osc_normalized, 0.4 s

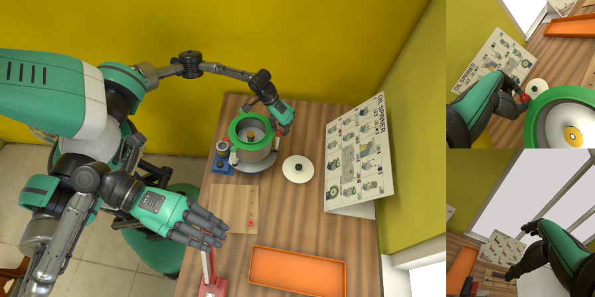R 453 -218 571, 49 -9 -87, 85 -15 50, 96, tips 15 -12 123, 21 106 124, 4 106 125, -13 107 122, -28 104 102. L 582 256 231, 0 0 -100, -90 43 0, 6, tips 15 -33 123, 15 -63 125, 6 -45 63, -10 -42 56, -22 -42 51. Base. Camera 574 -343 1129, -18 47 -86, 97 22 -8

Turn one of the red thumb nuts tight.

[0.000, 0.000, 0.000, 0.000, 0.000, 0.000, -1.00, 0.000, 0.000, 0.000, 0.000, 0.000, 0.000, 0.000, 0.000, 0.000, 0.000, 0.000, 0.000, 0.000, 0.000, 0.000, 0.002, -0.003, 0.000, 0.006, 0.001, -0.467, 1.00, 0.000, 0.000, 0.000, 0.000, 0.000, 0.000, 0.000, 0.000, 0.000, 0.000, 0.000, 0.000, 0.000, 0.000, 0.000, 0.002, 0.000, 0.000]
